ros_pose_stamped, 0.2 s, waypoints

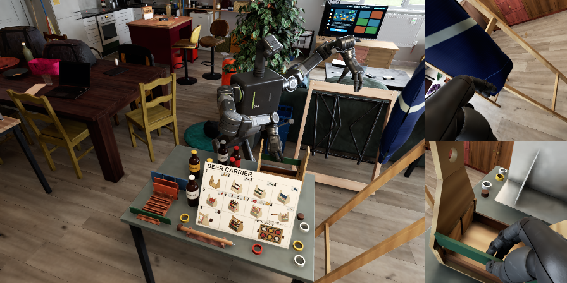R 386 -59 127, 19 34 -92, 78 -62 -7, 1, tips 15 39 125, 24 55 125, 6 55 124, -10 43 56, -22 42 51. L 337 356 460, 0 0 -100, -100 0 0, 96, tips 15 12 123, 24 -105 124, 6 -106 125, -10 -40 66, -21 -39 60. Base. Camera 1175 -856 993, -73 35 -59, 42 91 1
right_pose: {position: {x: 0.3865, y: -0.0591, z: 0.1272}, orientation: {x: -0.886, y: -0.418, z: -0.162, w: 0.114}}
right_gripper: {position: 0.0015}
right_thumb: {thumb_x: 0.0150, thumb_y: 0.0387, thumb_z: 0.1251}
right_index: {index_x: 0.0239, index_y: 0.0550, index_z: 0.1250}
right_middle: {middle_x: 0.0059, middle_y: 0.0553, middle_z: 0.1242}
right_ring: {ring_x: -0.0100, ring_y: 0.0428, ring_z: 0.0561}
right_little: {little_x: -0.0218, little_y: 0.0419, little_z: 0.0508}
left_pose: {position: {x: 0.3371, y: 0.3563, z: 0.4596}, orientation: {x: -0.707, y: 0.707, z: 0.000, w: 0.000}}
left_gripper: {position: 0.0960}
left_thumb: {thumb_x: 0.0151, thumb_y: 0.0123, thumb_z: 0.1230}
left_index: {index_x: 0.0239, index_y: -0.1054, index_z: 0.1244}
left_middle: {middle_x: 0.0061, middle_y: -0.1062, middle_z: 0.1253}
left_ring: {ring_x: -0.0097, ring_y: -0.0404, ring_z: 0.0664}
left_little: {little_x: -0.0213, little_y: -0.0388, little_z: 0.0600}
base: {forward: 0.0000, left: 0.0000, turn_left: 0.000}

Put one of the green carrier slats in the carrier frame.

right_pose: {position: {x: 0.3862, y: -0.0583, z: 0.1251}, orientation: {x: -0.886, y: -0.418, z: -0.165, w: 0.117}}
right_gripper: {position: 0.0000}
right_thumb: {thumb_x: 0.0170, thumb_y: 0.0510, thumb_z: 0.1211}
right_index: {index_x: 0.0223, index_y: 0.0484, index_z: 0.1226}
right_middle: {middle_x: 0.0056, middle_y: 0.0501, middle_z: 0.1220}
right_ring: {ring_x: -0.0103, ring_y: 0.0427, ring_z: 0.0560}
right_little: {little_x: -0.0212, little_y: 0.0413, little_z: 0.0510}
left_pose: {position: {x: 0.3372, y: 0.3568, z: 0.4595}, orientation: {x: -0.708, y: 0.707, z: 0.000, w: 0.001}}
left_thumb: {thumb_x: 0.0150, thumb_y: 0.0120, thumb_z: 0.1231}
left_index: {index_x: 0.0231, index_y: -0.1057, index_z: 0.1242}
left_ring: {ring_x: -0.0096, ring_y: -0.0406, ring_z: 0.0663}
left_little: {little_x: -0.0214, little_y: -0.0395, little_z: 0.0594}
